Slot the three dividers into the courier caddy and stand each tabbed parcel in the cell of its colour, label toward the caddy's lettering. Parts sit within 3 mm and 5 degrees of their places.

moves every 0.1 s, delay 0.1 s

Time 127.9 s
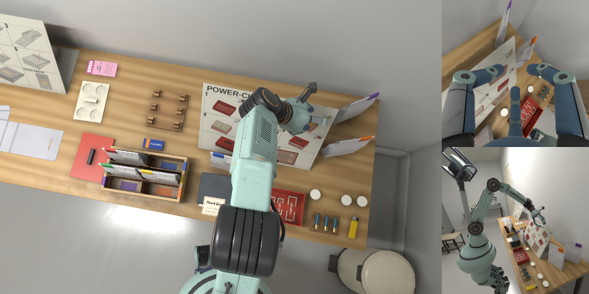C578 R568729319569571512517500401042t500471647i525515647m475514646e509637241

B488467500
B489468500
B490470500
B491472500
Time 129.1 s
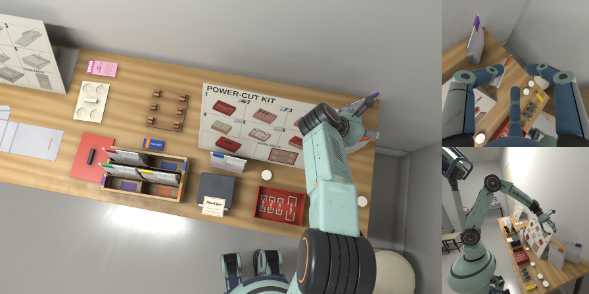C578 R601729309569571512517500401042t500471647i525515647m475514646e544637231

B498495500
hold
hold
R499511501
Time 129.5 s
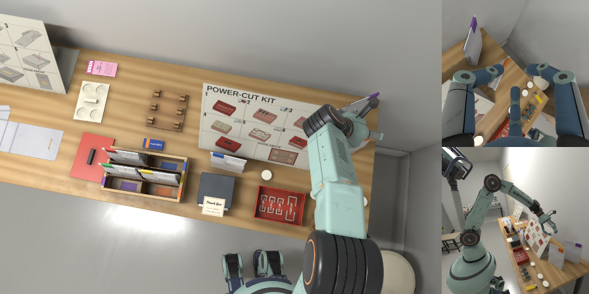C578 R603729309569571512517500401042t500471647i525515647m475514646e546637230

R499522501
R500533501
R500537501
R499533501
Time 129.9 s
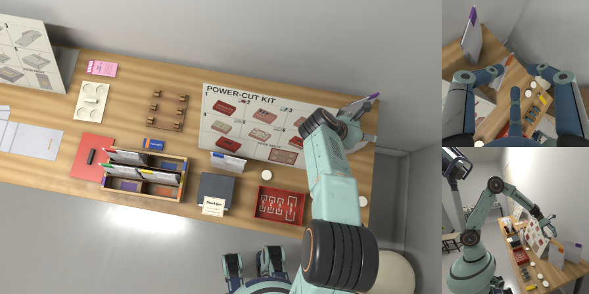C578 R602740309569571511517500401042t500471647i525515647m475514646e547640235

R499524500
R499512500
R500504500
hold
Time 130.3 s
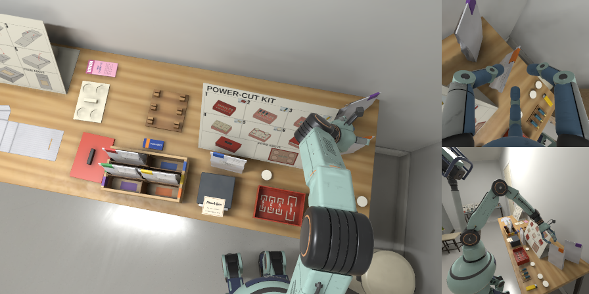C578 R602748310569571512517500401042t500471647i525515647m475514646e547645240

hold
R505507500t500505500i496497500m504498500
R510515500
R511521500t500505500i495497500m504498500
R509521500t500505500i495498500m504498500
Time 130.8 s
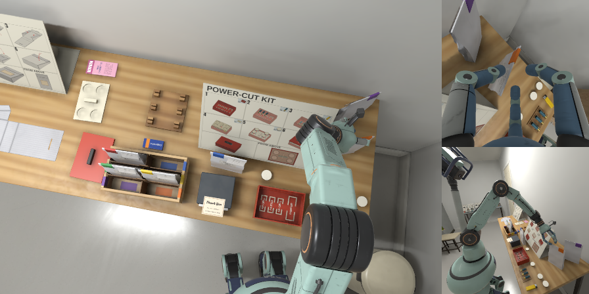C578 R604752310569571511517500401036t500475647i523513647m477513646e549647242

R505519500t500505500i495498500m504498500
R502516500t500505500i495497500m504498500
R501512500t500505500i495497500m504498500
R500509500t500505500i495497500m504497500
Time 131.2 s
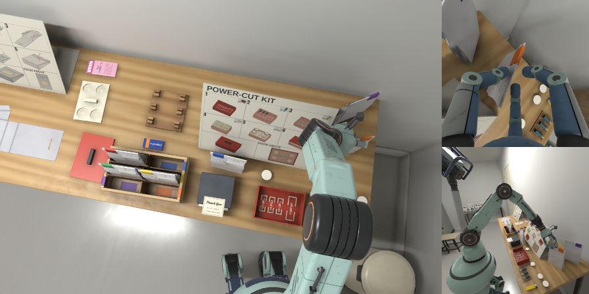C578 R607760310569571512517500401024t500481647i517510647m482511647e551651246

R500505500t500505500i495497500m504497500
Rt500499500i495497500m504497500
Rt500499500i495497500m504497500
Ri500500499m505496499
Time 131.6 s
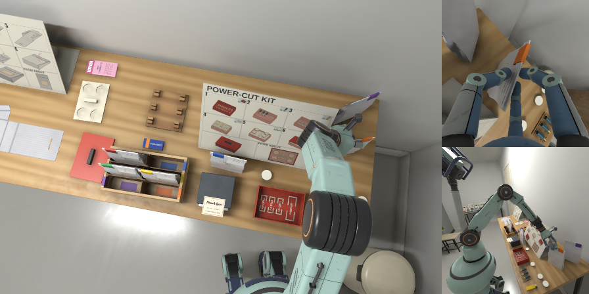C578 R607762310569571512517500401015t500484647i512507647m486509647e551652247

Rm505496499
Rm505496499
hold
Rm505496499
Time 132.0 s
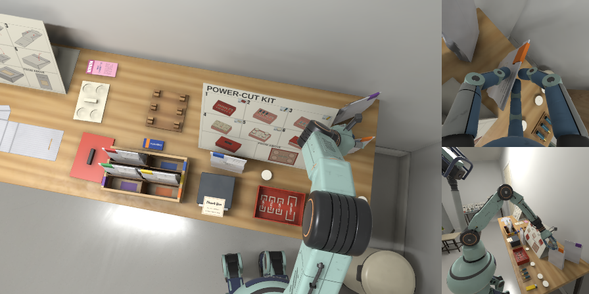C578 R607762310569571512517500401013t500482648i512507646m491507647e551652247

hold
Rm505496499
R500498500t500507497i495497498m505495496
R500487500t500511495i490494495m510492493
R500473500t500515493i486492492m513490490
R500460500500500499500
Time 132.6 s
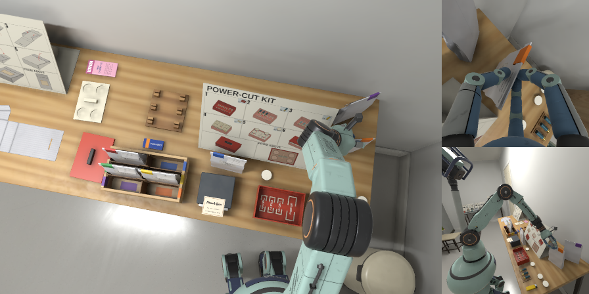C578 R607760310569571512517500401007t500483647i509506645m495505646e551651246

R500451500
R500447501
R500444500
R500444500501500499500
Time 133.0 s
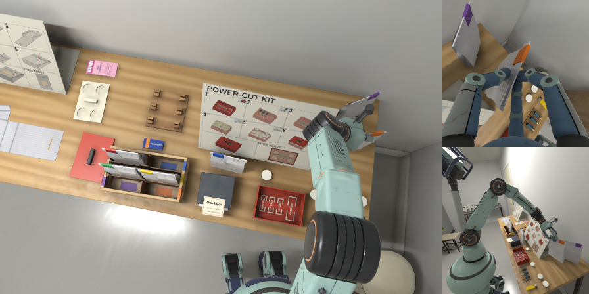C578 R607740310570571512517500401005t500484647i507505645m496506646e549642236

R499444500
R494446499501498500500
R487447497501495500500
R475456493500491500500
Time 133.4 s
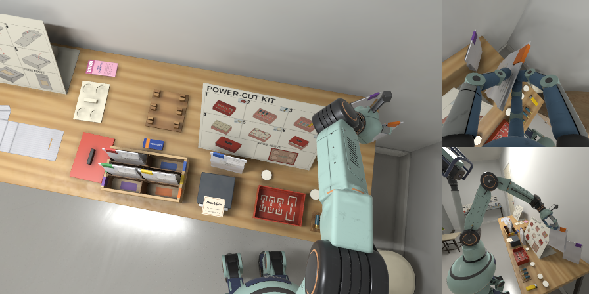C578 R606716310570570514519501402005t500484647i507505645m496506646e546633225

R465464491499487500500
R462476490499484500500
R463486490498482500500
R464493490498481500500
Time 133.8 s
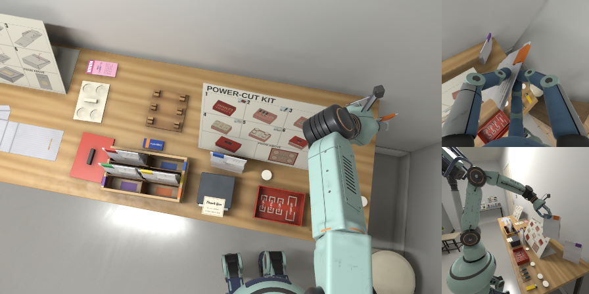C578 R592700306566570527537501407005t500484647i507505645m496506646e541626209

R464497491500481500500
R464499491501481499500
R465501490501481499500
R466502490501481499500
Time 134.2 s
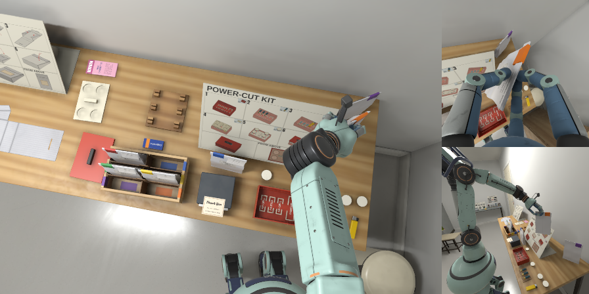C578 R576698303557569544561499421005t500484647i507505645m496506646e539622195

R467502491502481498500
R468502492503481498500
R469502492503481498500
R470502492503481498500
